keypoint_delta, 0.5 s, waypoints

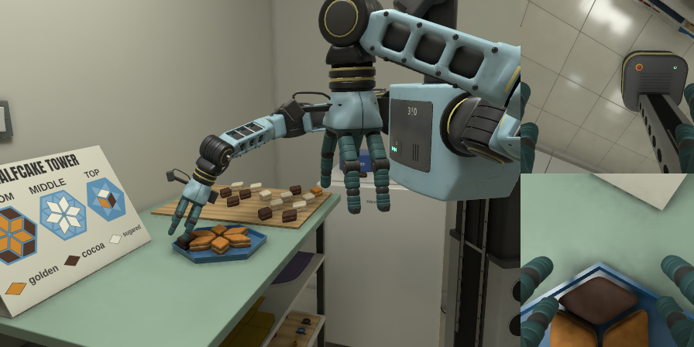R -223 360 1052, -48 87 -5, -11 0 99, 81, tips 19 -49 131, 19 49 131, -19 49 131, -19 -49 131. L 120 149 564, 0 100 0, -12 0 99, 112, tips 19 66 131, 19 -66 131, -19 -66 131, -19 66 131. Base. Camera 419, -1 21 98, 100 4 0

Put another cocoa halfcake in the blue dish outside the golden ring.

R526475685484501512515501522t500500500i500500500m500500500r500500500 L500500501 B500500500
